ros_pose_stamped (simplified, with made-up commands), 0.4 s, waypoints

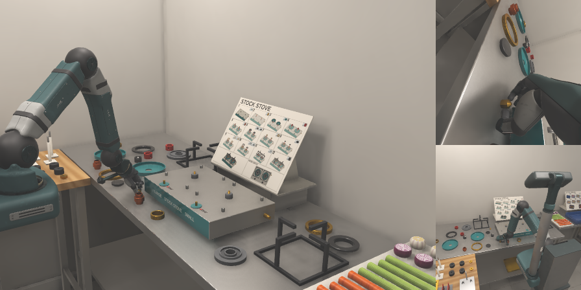R 531 194 6, 39 -27 -88, 57 82 0, 12, tips 17 27 106, 18 65 108, 6 43 74. Base. Camera -192 -1277 695, 57 77 -29, 80 -59 1
pose: {position: {x: 0.5312, y: 0.1942, z: 0.0062}, orientation: {x: 0.288, y: 0.927, z: -0.072, w: 0.231}}
gripper: {position: 0.0122}
thumb: {thumb_x: 0.0174, thumb_y: 0.0270, thumb_z: 0.1062}
index: {index_x: 0.0179, index_y: 0.0649, index_z: 0.1076}
middle: {middle_x: 0.0062, middle_y: 0.0434, middle_z: 0.0745}
base: {forward: 0.0000, left: 0.0000, turn_left: 0.000}

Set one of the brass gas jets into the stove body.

pose: {position: {x: 0.5313, y: 0.1943, z: 0.0011}, orientation: {x: 0.288, y: 0.927, z: -0.071, w: 0.231}}
gripper: {position: 0.0044}
thumb: {thumb_x: 0.0172, thumb_y: 0.0319, thumb_z: 0.1063}
index: {index_x: 0.0179, index_y: 0.0586, index_z: 0.1079}
middle: {middle_x: 0.0065, middle_y: 0.0432, middle_z: 0.0745}
